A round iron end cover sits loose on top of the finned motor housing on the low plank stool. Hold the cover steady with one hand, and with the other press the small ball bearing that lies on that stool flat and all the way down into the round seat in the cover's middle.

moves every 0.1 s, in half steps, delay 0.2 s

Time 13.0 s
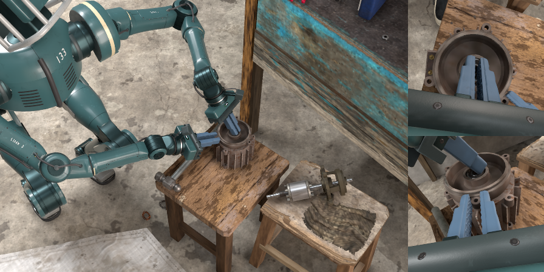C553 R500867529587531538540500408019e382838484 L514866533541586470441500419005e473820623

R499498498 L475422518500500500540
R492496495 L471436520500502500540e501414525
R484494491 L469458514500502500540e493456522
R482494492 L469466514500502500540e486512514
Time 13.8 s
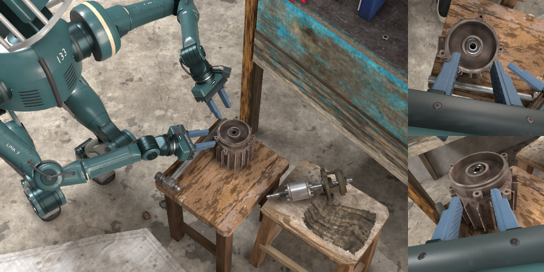C553 R492863525587531538540500408040e373845478 L503846540541586469441499419051e470813630

R450458477 L498500501
R460466481
R477478490500500500500
R490492497
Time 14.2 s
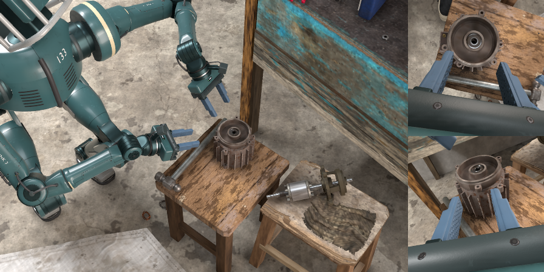C553 R481854520587531538540500408040e364848470 L502846541541586469441500419060e469814631

hold
hold
hold
hold
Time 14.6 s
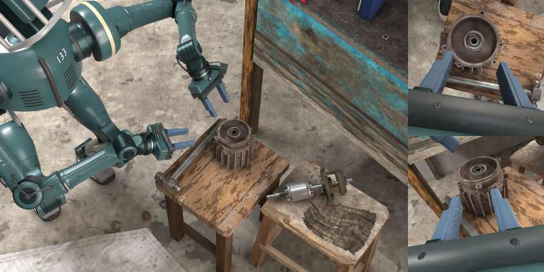C553 R479853520587531538540500408040e363848470 L502846541541586469441500419060e469814631

hold
hold
hold
hold
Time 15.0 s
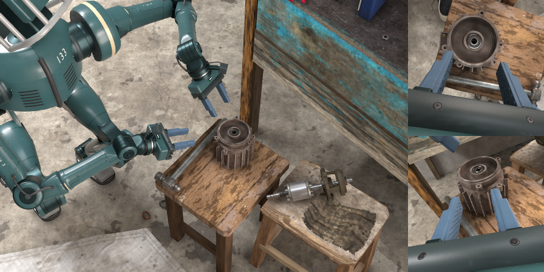C553 R479853520587531538540500408040e363848470 L502846541541586469441500419060e469814630

hold
hold
hold
hold
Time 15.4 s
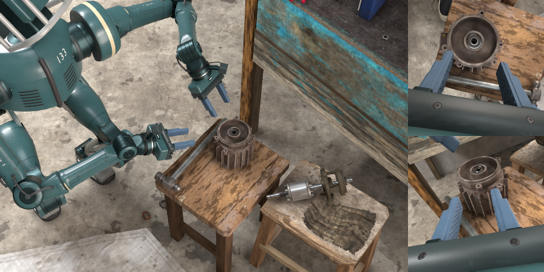C553 R479853520587531538540500408040e363848470 L502846541541586469441500419060e469814630

done
